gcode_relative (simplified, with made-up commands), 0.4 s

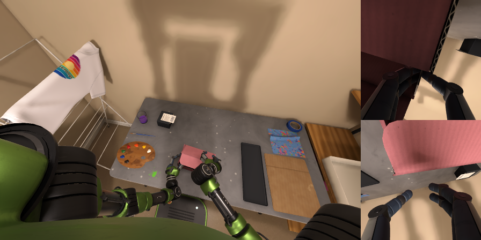R 408 -101 977, 70 9 -71, 2 99 14, 33, tips 0 -26 146, 12 24 147, -12 24 146. L 408 74 875, 95 -30 6, 30 94 -14, 0, tips 0 8 144, 12 -4 145, -12 -8 147. Base. Camera 100 15 1785, 54 12 -83, 21 -98 0

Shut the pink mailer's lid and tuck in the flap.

T1 G91 G1 X23.4 Y25.7 Z-15.4 A20.2 B14.0 C0.4 S32.5
